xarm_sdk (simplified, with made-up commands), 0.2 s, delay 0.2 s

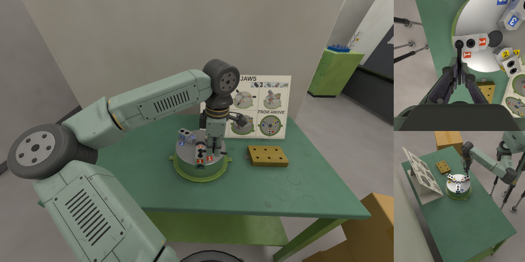R 594 47 163, 0 0 -100, 99 11 0, 7. Base. Camera 239 20 527, 76 18 -63, 23 -97 0
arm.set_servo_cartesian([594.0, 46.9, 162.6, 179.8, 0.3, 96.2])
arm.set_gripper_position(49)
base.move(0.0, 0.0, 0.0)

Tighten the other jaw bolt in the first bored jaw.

arm.set_servo_cartesian([561.3, 59.2, 162.7, 179.9, 0.1, 46.9])
arm.set_gripper_position(1)
base.move(0.1, 0.1, 0.0)
